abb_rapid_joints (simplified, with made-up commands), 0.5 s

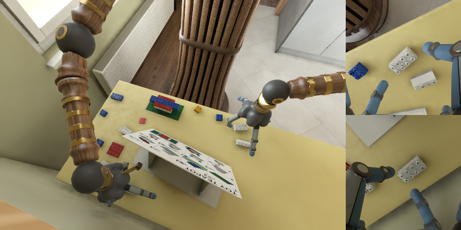R joints 22 64 -87 59 67 -79 36, 811 -129 759, -1 0 -100, 100 5 -1, 52, tips 0 -36 179, 146 0 157, 0 35 179, -146 0 157. L joints 74 79 -137 135 46 -67 5, 360 305 750, 0 0 -100, -35 94 0, 106, tips 0 62 179, 146 0 158, 0 -63 179, -146 0 157. Torso joints 353. Base. Camera 785 94 1493, -43 -16 -89, -35 94 0
T_ROB_R: MoveAbsJ [21.6,64.4,-87.3,58.6,66.7,-79.3,36.0], v10, fine, tool0;
T_ROB_R: g_MoveTo 51.7;
T_ROB_R: Set_thumb [0.0,-36.1,179.0];
T_ROB_R: Set_index [145.9,0.0,157.4];
T_ROB_R: Set_middle [-0.4,35.2,179.1];
T_ROB_R: Set_ring [-145.6,0.3,157.4];
T_ROB_L: MoveAbsJ [74.4,79.5,-137.1,134.6,46.2,-67.3,4.6], v10, fine, tool0;
T_ROB_L: g_MoveTo 105.7;
T_ROB_L: Set_thumb [0.0,62.5,179.1];
T_ROB_L: Set_index [145.6,0.0,157.6];
T_ROB_L: Set_middle [0.0,-62.8,179.2];
T_ROB_L: Set_ring [-146.4,0.0,157.0];
Set_torso [353.4];
Set_base [0.0,0.0,0.0];

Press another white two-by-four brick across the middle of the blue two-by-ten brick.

T_ROB_R: MoveAbsJ [19.0,64.0,-87.0,56.1,66.4,-78.1,37.2], v50, fine, tool0;
T_ROB_R: g_MoveTo 52.0;
T_ROB_R: Set_thumb [0.0,-35.7,178.7];
T_ROB_R: Set_index [146.2,0.0,157.1];
T_ROB_R: Set_middle [-0.4,35.5,179.2];
T_ROB_L: g_MoveTo 105.3;
T_ROB_L: Set_thumb [0.0,62.6,179.1];
T_ROB_L: Set_index [145.7,0.0,157.6];
T_ROB_L: Set_middle [0.0,-62.9,179.1];
T_ROB_L: Set_ring [-146.7,0.0,156.7];
Set_base [-0.1,0.0,0.0];
